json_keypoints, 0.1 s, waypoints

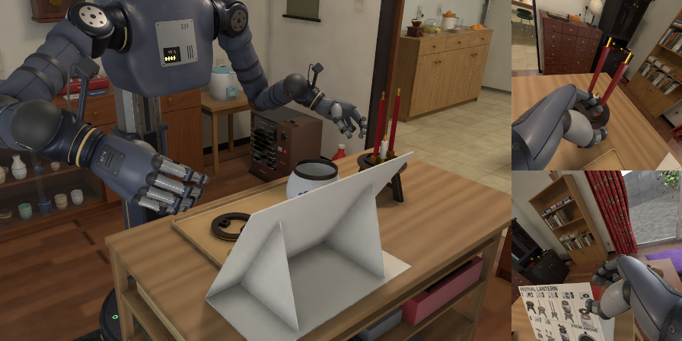R 655 -379 326, 18 86 -48, 98 -20 1, 34, tips 15 23 125, 21 71 125, 4 71 125, -12 72 122, -28 74 109. L 508 302 185, 76 -29 -58, -33 -94 3, 28, tips 15 -25 124, 23 -68 125, 6 -68 125, -10 -40 66, -21 -39 59. Base. Camera 1157 -755 618, -64 65 -41, 71 70 1
{"right": {"points": [633.0, -481.8, 384.3, 628.4, -373.6, 326.0, 680.9, -384.4, 326.5], "thumb": [14.6, 22.7, 124.5], "index": [21.0, 71.3, 125.1], "middle": [4.0, 71.4, 124.8], "ring": [-12.4, 71.9, 121.7], "little": [-27.5, 74.2, 108.8]}, "left": {"points": [417.0, 337.2, 254.9, 500.1, 280.0, 185.7, 516.1, 324.9, 184.2], "thumb": [15.2, -25.2, 124.2], "index": [23.4, -67.7, 125.2], "middle": [5.9, -68.1, 125.3], "ring": [-10.0, -39.9, 66.4], "little": [-21.0, -39.4, 59.1]}, "base": [0.0, 0.0, 0.000]}

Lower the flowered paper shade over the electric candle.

{"right": {"points": [633.3, -481.9, 384.3, 628.7, -374.0, 325.4, 681.7, -385.0, 326.0], "thumb": [14.7, 22.3, 124.6], "index": [20.9, 71.4, 125.1], "middle": [4.0, 70.8, 124.9], "ring": [-12.4, 71.7, 121.7], "little": [-27.5, 74.1, 108.8]}, "left": {"points": [452.2, 300.1, 291.0, 494.9, 245.0, 190.4, 516.7, 288.1, 187.7], "thumb": [15.3, -25.3, 124.2], "index": [23.4, -68.2, 125.2], "middle": [6.9, -68.6, 125.1], "ring": [-10.1, -39.8, 66.3], "little": [-21.5, -39.5, 58.3]}, "base": [-0.1, -0.5, 0.000]}
